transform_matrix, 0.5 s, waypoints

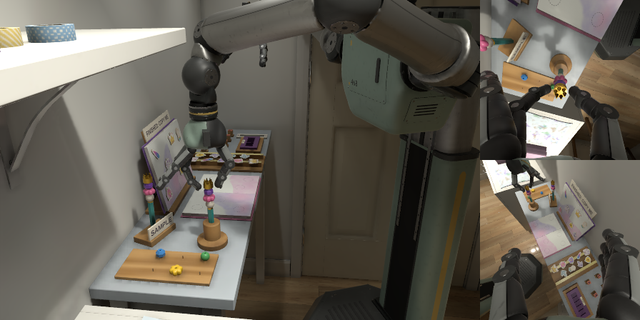R 414 -235 372, 53 43 -73, 71 -69 11, 126, tips 0 -75 145, 23 74 147, 0 74 147, -23 74 147. L 582 147 157, 0 1 -100, -100 7 0, 28, tips 0 23 145, 23 -98 133, 0 -22 147, -23 -102 129. Camera 677 929 519, -20 -91 -37, -98 22 -2
right matrix: 0.463 0.712 0.529 0.414 0.577 -0.695 0.430 -0.235 0.673 0.107 -0.732 0.372; gripper: 0.126; thumb: 0.000 -0.075 0.145; index: 0.023 0.074 0.147; middle: 0.000 0.074 0.147; ring: -0.023 0.074 0.147
left matrix: -0.067 -0.998 -0.002 0.582 -0.998 0.067 0.013 0.147 -0.013 0.003 -1.000 0.157; gripper: 0.028; thumb: 0.000 0.023 0.145; index: 0.023 -0.098 0.133; middle: 0.000 -0.022 0.147; ring: -0.023 -0.102 0.129

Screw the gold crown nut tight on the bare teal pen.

right matrix: 0.462 0.712 0.528 0.414 0.578 -0.694 0.430 -0.234 0.672 0.107 -0.732 0.372
left matrix: 0.246 -0.969 -0.005 0.582 -0.969 -0.246 0.010 0.147 -0.010 0.003 -1.000 0.158; thumb: 0.000 0.024 0.145; index: 0.023 -0.102 0.130; ring: -0.023 -0.102 0.130
